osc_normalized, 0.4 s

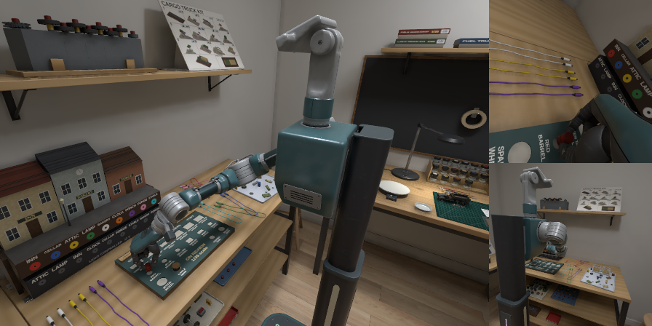R 444 319 54, 0 0 -100, 65 76 0, 5, tips 15 32 124, 16 59 125, 7 45 64, -10 42 57, -21 41 51. Base. Camera -118 651 680, 48 -78 -40, -85 -53 2

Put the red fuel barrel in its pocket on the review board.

[0.002, -0.012, -0.003, 0.000, 0.000, 0.000, 1.00, 0.000, 0.000, 0.000, 0.000, 0.000, 0.000, 0.000, 0.000, 0.000, 0.000, 0.000, 0.000, 0.000, 0.000, 0.000, 0.000, 0.000, 0.000]
